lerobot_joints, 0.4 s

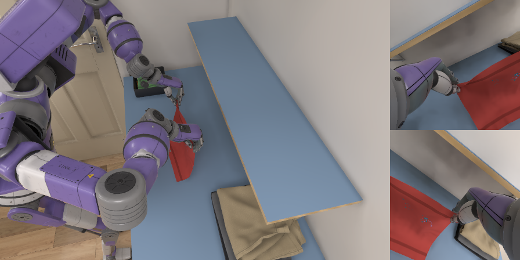R joints 119 40 -111 121 39 -67 93, 512 -78 966, 11 4 -99, 99 7 12, 0, tips 14 42 125, 21 52 126, 3 50 126, -12 47 122. L joints -40 132 42 126 36 -50 110, 499 155 967, 10 -15 -98, -99 -6 -9, 0, tips 15 -41 125, 22 -51 126, 5 -48 126, -12 -47 122. Torso joints 453. Base. Camera 416 -625 1700, 13 64 -76, 97 -23 -3
{"right_j1.pos": 118.7, "right_j2.pos": 40.2, "right_j3.pos": -110.5, "right_j4.pos": 120.6, "right_j5.pos": 38.5, "right_j6.pos": -67.4, "right_j7.pos": 93.4, "right_grip.pos": 0, "right_thumb_x.pos": 13.9, "right_thumb_y.pos": 41.9, "right_thumb_z.pos": 125.1, "right_index_x.pos": 21.0, "right_index_y.pos": 51.7, "right_index_z.pos": 126.1, "right_middle_x.pos": 3.2, "right_middle_y.pos": 50.2, "right_middle_z.pos": 125.6, "right_ring_x.pos": -12.1, "right_ring_y.pos": 47.3, "right_ring_z.pos": 122.0, "left_j1.pos": -39.5, "left_j2.pos": 131.9, "left_j3.pos": 41.6, "left_j4.pos": 125.9, "left_j5.pos": 35.6, "left_j6.pos": -49.5, "left_j7.pos": 110.1, "left_grip.pos": 0, "left_thumb_x.pos": 15.2, "left_thumb_y.pos": -40.7, "left_thumb_z.pos": 125.0, "left_index_x.pos": 22.4, "left_index_y.pos": -51.3, "left_index_z.pos": 126.0, "left_middle_x.pos": 4.6, "left_middle_y.pos": -47.7, "left_middle_z.pos": 126.4, "left_ring_x.pos": -12.0, "left_ring_y.pos": -47.4, "left_ring_z.pos": 121.9, "t1.pos": 453.3, "forward.pos": 0.0, "left.pos": 0.0, "turn_left.pos": 0.0}

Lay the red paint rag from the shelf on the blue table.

{"right_j1.pos": 114.9, "right_j2.pos": 37.4, "right_j3.pos": -110.8, "right_j4.pos": 114.8, "right_j5.pos": 33.8, "right_j6.pos": -64.7, "right_j7.pos": 94.0, "right_grip.pos": 0, "right_thumb_x.pos": 16.8, "right_thumb_y.pos": 59.3, "right_thumb_z.pos": 118.9, "right_index_x.pos": 20.0, "right_index_y.pos": 39.1, "right_index_z.pos": 121.4, "right_middle_x.pos": 3.9, "right_middle_y.pos": 46.8, "right_middle_z.pos": 124.0, "right_ring_x.pos": -12.1, "right_ring_y.pos": 47.5, "right_ring_z.pos": 122.0, "left_j1.pos": -45.0, "left_j2.pos": 133.0, "left_j3.pos": 42.4, "left_j4.pos": 120.6, "left_j5.pos": 29.3, "left_j6.pos": -48.1, "left_j7.pos": 112.4, "left_grip.pos": 0, "left_thumb_x.pos": 16.2, "left_thumb_y.pos": -58.1, "left_thumb_z.pos": 118.5, "left_index_x.pos": 20.5, "left_index_y.pos": -40.8, "left_index_z.pos": 122.1, "left_middle_x.pos": 4.7, "left_middle_y.pos": -42.1, "left_middle_z.pos": 123.5, "left_ring_x.pos": -12.0, "left_ring_y.pos": -47.9, "left_ring_z.pos": 121.8, "t1.pos": 453.2, "forward.pos": -0.1, "left.pos": -0.2, "turn_left.pos": 0.0}
